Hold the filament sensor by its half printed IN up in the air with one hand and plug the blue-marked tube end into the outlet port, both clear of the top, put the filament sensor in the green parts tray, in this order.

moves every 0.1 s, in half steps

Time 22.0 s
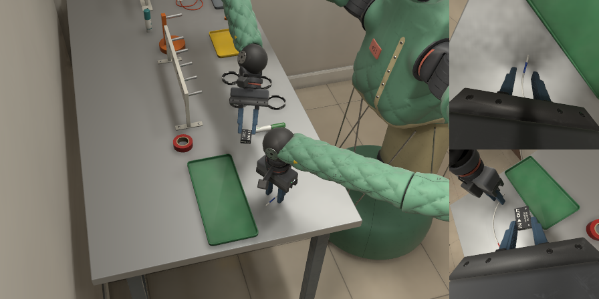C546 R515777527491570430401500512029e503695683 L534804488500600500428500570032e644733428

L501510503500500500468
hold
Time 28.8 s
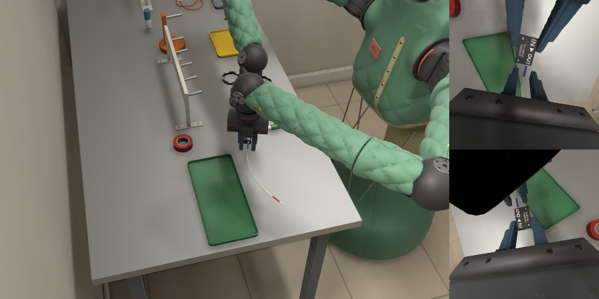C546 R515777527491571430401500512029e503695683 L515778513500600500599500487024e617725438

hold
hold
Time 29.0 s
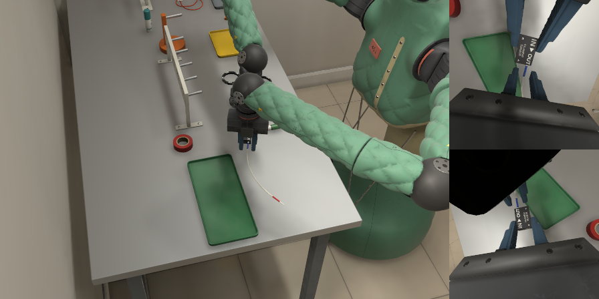C546 R515777527492571430401500512029e503695683 L515778513500600500599500487024e617725438

L501488498
L499474488
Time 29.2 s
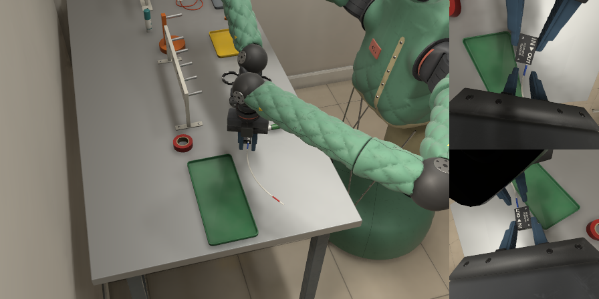C546 R515777527492571430401500512029e503695683 L515777512500600500599500487024e617725438

R494500499 L499454466
R483502494 L502436438
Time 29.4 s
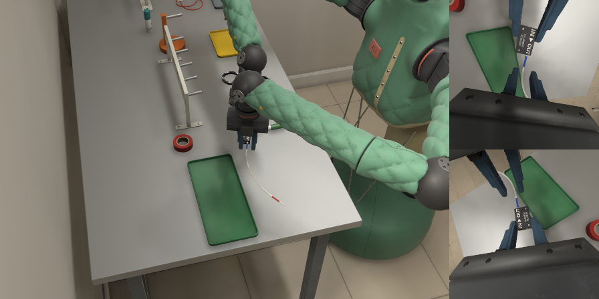C546 R513778526492571430401500512029e503695683 L514772508500600500599500487024e618724438

R461510485500498500500 L504432420e532486489
R433518473500496500500 L506442411e532490489
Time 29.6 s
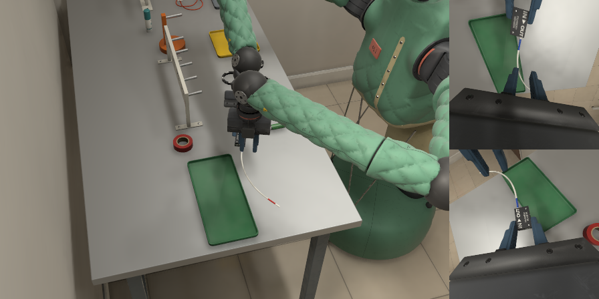C546 R509779524492571430401500511029e502696682 L515765499500600501599500487024e623723436

R419532466 L505458427e524496492
R414546466500498500500 L504474448
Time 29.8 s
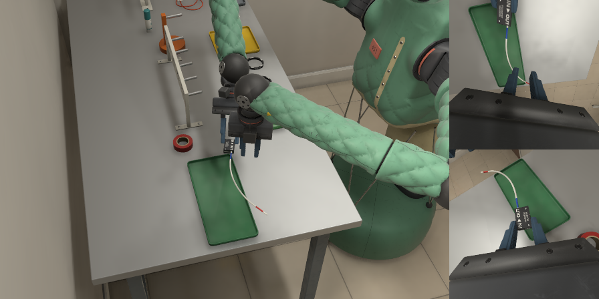C546 R500783520493571430401501510029e500699679 L515761491500600501599500487024e627722435

R430558474500498500500 L502484474
R458566486e478558469 L502490492
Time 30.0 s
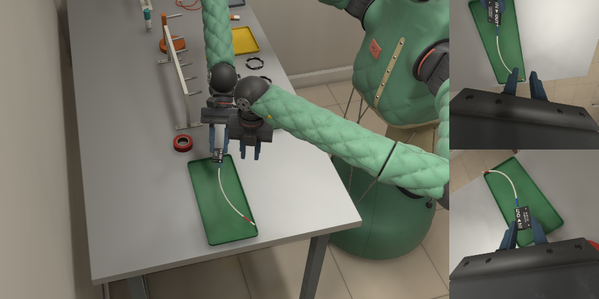C546 R493790518494571430400501509029e498705676 L515760489500600501599500487024e628722435

R482564496e484544470
R498552499e487536476
